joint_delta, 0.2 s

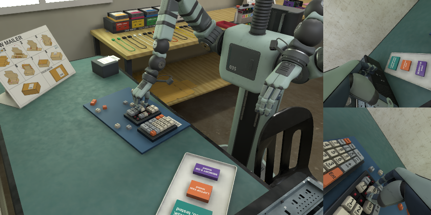R joints 145 15 5 125 10 17 -11, 487 -226 65, -1 -1 -100, 100 1 -1, 6, tips 13 27 105, 13 54 106, 5 37 58, -8 34 51. L joints 168 52 49 115 74 -19 -33, 440 280 309, 0 0 -100, -100 0 0, 81, tips 13 10 103, 18 -89 104, 3 -89 105, -11 -90 102. Torso joints 594. Base. Camera 1069 533 686, -57 -62 -55, -74 67 2

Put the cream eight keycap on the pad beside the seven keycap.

R484502499497494512491494t500502499i500498500m500500500r500500500 B500500500
